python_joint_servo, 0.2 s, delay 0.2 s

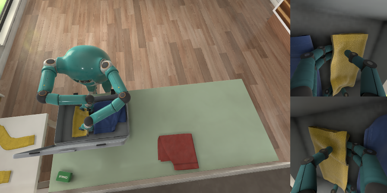R joints 134 21 -91 96 104 -98 2, 393 34 44, 6 -41 -91, -14 90 -42, 29, tips 0 -24 146, 12 22 147, -12 22 147. L joints 117 62 -84 96 -74 59 -25, 564 64 43, 7 -41 -91, 14 -90 41, 29, tips 0 24 146, 12 -23 147, -12 -23 147. Torso joints 341. Base. Camera 804 560 1269, -42 -1 -91, -3 100 0
right.servo_j([2.347, 0.363, -1.593, 1.667, 1.808, -1.714, 0.030])
right.gripper.move(0.029)
right.move_thumb(0.000, -0.024, 0.146)
right.move_index(0.012, 0.022, 0.147)
right.move_middle(-0.012, 0.022, 0.147)
left.servo_j([2.038, 1.085, -1.470, 1.683, -1.287, 1.028, -0.435])
left.gripper.move(0.029)
left.move_thumb(0.000, 0.024, 0.146)
left.move_index(0.012, -0.023, 0.147)
left.move_middle(-0.012, -0.023, 0.147)
torso.move(0.341)
base.move(0.000, 0.000, 0.000)

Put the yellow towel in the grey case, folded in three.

right.servo_j([2.339, 0.405, -1.566, 1.707, 1.800, -1.679, 0.033])
right.gripper.move(0.039)
right.move_thumb(0.000, -0.028, 0.146)
right.move_index(0.012, 0.027, 0.147)
right.move_middle(-0.012, 0.028, 0.147)
left.servo_j([2.077, 1.061, -1.487, 1.666, -1.298, 1.091, -0.407])
left.gripper.move(0.040)
left.move_thumb(0.000, 0.029, 0.146)
left.move_index(0.012, -0.028, 0.147)
left.move_middle(-0.012, -0.028, 0.147)
